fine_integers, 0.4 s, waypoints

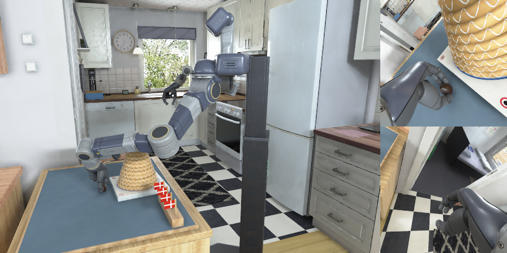R 458 -385 290, 1 0 -100, 98 20 1, 23, tips 15 28 124, 24 66 125, 6 65 125, -10 40 66, -22 39 60. L 492 363 32, 0 0 -100, -35 94 0, 25, tips 16 -26 124, 24 -66 125, 6 -66 125, -10 -40 63, -21 -39 57. Base. Camera -175 1310 547, 27 -94 -22, -96 -28 -1
45760,-38523,29050,19786,24344,66,2296,1483,2773,12440,2366,6591,12493,637,6547,12500,-973,3992,6572,-2157,3868,5950,49237,36289,3169,-5511,30901,-11,2523,1574,-2578,12429,2374,-6624,12505,617,-6577,12542,-958,-4004,6289,-2095,-3893,5677,0,0,0

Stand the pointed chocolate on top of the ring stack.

45767,-38528,29057,19788,24344,67,2277,1468,2781,12439,2364,6596,12492,635,6553,12498,-979,4010,6514,-2137,3862,5951,47861,35179,9440,-5522,30901,-9,1049,1572,-3526,12230,2319,-6253,12423,617,-5976,12342,-953,-4000,5886,-2017,-3947,5383,-3,6,-1
